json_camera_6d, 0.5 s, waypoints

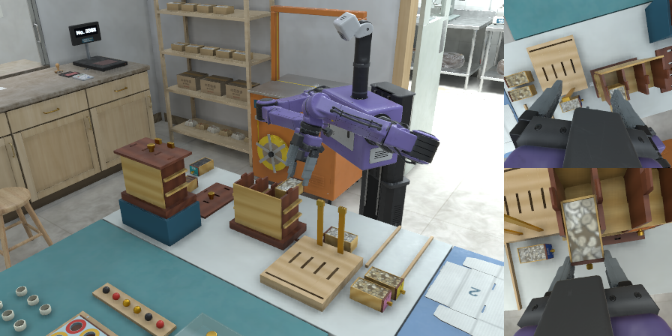R 170 46 1753, -23 97 10, -80 -25 55, 56. L 149 1 1534, -26 92 29, -44 -39 81, 94. Base. Camera 1009, -3 -90 -44
{"right": {"position": [0.170, 0.046, 1.753], "rotation": [-0.555, -0.041, -0.831, -0.800, -0.248, 0.546], "gripper": 0.056}, "left": {"position": [0.149, 0.001, 1.534], "rotation": [-0.858, -0.082, -0.508, -0.442, -0.385, 0.810], "gripper": 0.094}, "base": [0.000, 0.000, 0.000]}

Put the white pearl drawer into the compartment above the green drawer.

{"right": {"position": [0.152, 0.056, 1.733], "rotation": [-0.555, -0.039, -0.831, -0.800, -0.248, 0.546], "gripper": 0.071}, "left": {"position": [0.150, 0.002, 1.534], "rotation": [-0.858, -0.082, -0.507, -0.442, -0.386, 0.810], "gripper": 0.094}, "base": [0.000, 0.000, 0.000]}
